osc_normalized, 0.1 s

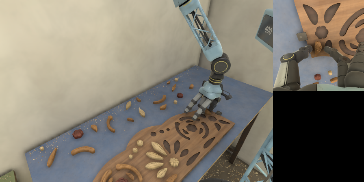R 189 -332 49, 1 1 -100, 78 63 2, 37, tips 0 -33 176, 30 124 158, 0 28 179, -30 123 158. Base. Camera 404 424 661, 19 -80 -56, -98 -21 -4

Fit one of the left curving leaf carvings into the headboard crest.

[0.004, -0.029, 0.064, 0.000, 0.000, -0.056, 0.53, 0.000, 0.000, 0.000, 0.000, 0.000, 0.000, 0.000, 0.000, 0.000, 0.000, 0.000, 0.000, 0.000, 0.000, 0.000]
